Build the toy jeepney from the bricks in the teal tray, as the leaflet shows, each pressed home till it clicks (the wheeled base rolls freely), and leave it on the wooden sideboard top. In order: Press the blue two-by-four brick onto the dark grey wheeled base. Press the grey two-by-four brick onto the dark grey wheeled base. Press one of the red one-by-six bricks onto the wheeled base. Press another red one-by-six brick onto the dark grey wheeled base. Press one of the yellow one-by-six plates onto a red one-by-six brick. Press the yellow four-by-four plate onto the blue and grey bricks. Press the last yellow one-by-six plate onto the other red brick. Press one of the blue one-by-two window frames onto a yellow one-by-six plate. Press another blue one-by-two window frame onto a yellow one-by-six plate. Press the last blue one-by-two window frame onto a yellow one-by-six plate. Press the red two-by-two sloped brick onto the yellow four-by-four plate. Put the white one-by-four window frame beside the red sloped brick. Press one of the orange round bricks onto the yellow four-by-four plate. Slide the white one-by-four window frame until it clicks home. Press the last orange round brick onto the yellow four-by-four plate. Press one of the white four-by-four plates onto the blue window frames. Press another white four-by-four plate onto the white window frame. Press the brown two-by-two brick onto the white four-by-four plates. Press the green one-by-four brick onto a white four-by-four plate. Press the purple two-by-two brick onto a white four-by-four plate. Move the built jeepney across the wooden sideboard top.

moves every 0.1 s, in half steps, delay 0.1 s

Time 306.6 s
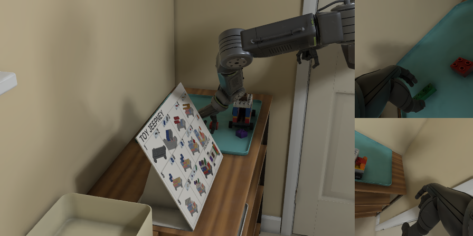C525 R631648707500600500442500581040t513503597i513575598m505537562r492534555l482533550e721602689 L523686633499600500596501472039t513487605i520435606m506435605r492466555l482467550e541591571

Lt500495500i500505500m500505500
Lt500495500i500505500m500504500
Lt500497499i500502499
Lt500490498i500506499m499505499r500500499l500500499
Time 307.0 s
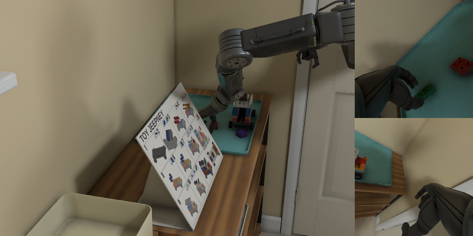C525 R631648707500600500442500581040t513503597i513575598m505537562r492534555l482533550e721602689 L523686633500600500596500473027t513481605i520441606m506441605r492466555l482467550e541591570

L503500499t500499500i500501500m500501500r500501500l501500500
L502510501t500493499i500504500m500504499r500500499l500500499
L504522502t500504501i500498500m500498500r500500501l500500501
L503528499
